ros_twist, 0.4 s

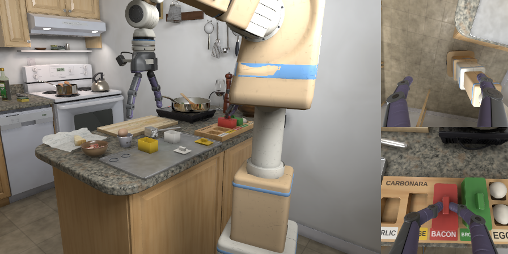R 320 -636 1002, 48 -13 -87, -27 -96 -1, 7, tips 0 -9 145, 0 15 146. L 294 285 1221, 0 0 -100, 0 -100 0, 126, tips 0 75 146, 0 -74 147. Base. Camera -115 926 1376, 38 -89 -27, -92 -40 1

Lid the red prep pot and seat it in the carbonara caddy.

right_twist: {linear: {x: -0.002, y: 0.005, z: -0.021}, angular: {x: -0.03, y: -0.01, z: 0.00}}
right_gripper: {position: 0.000}
right_thumb: {thumb_x: 0.000, thumb_y: 0.000, thumb_z: 0.000}
right_index: {index_x: 0.000, index_y: 0.000, index_z: 0.000}
left_twist: {linear: {x: 0.000, y: 0.000, z: 0.000}, angular: {x: 0.00, y: 0.00, z: 0.00}}
left_gripper: {position: 0.126}
left_thumb: {thumb_x: 0.000, thumb_y: 0.000, thumb_z: 0.000}
left_index: {index_x: 0.000, index_y: 0.000, index_z: 0.000}
cmd_vel: {linear: {x: 0.000, y: 0.000}, angular: {z: 0.000}}
